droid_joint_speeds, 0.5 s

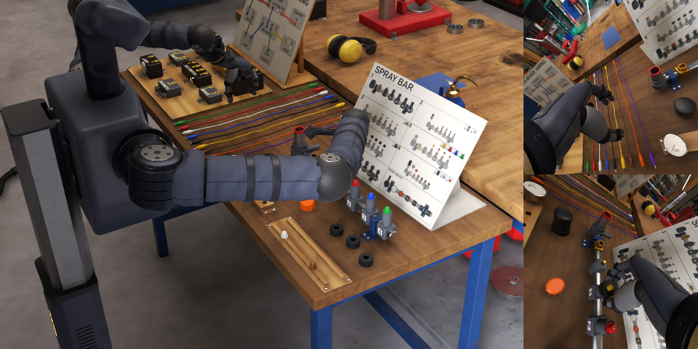R joints 82 23 -94 74 97 -46 -19, 617 -12 953, -1 0 -100, 43 90 -1, 26, tips 14 26 124, 25 67 125, 7 66 125, -10 41 57, -22 41 52. L joints 92 76 -89 124 59 -73 63, 497 327 1062, 0 0 -100, -98 -18 0, 60, tips 15 -9 124, 24 -84 125, 6 -85 126, -10 -40 66, -21 -39 60. Torso joints 741. Base. Camera -232 -1348 1985, 35 76 -55, 89 -45 -5

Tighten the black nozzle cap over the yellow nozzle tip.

[-0.04, -0.02, 0.01, 0.43, -1.41, -0.39, 2.36, 0.89, 0.000, 0.000, 0.000, 0.000, 0.000, 0.000, 0.000, 0.000, 0.000, 0.001, 0.003, -0.002, -0.001, 0.003, -0.003, 0.00, 0.00, 0.00, 0.00, 0.00, 0.00, 0.00, 0.37, 0.000, 0.000, 0.000, 0.000, 0.000, 0.000, 0.000, 0.000, 0.000, 0.000, 0.000, 0.000, 0.000, 0.000, 0.000, 0.002, 0.000, 0.000, 0.000]
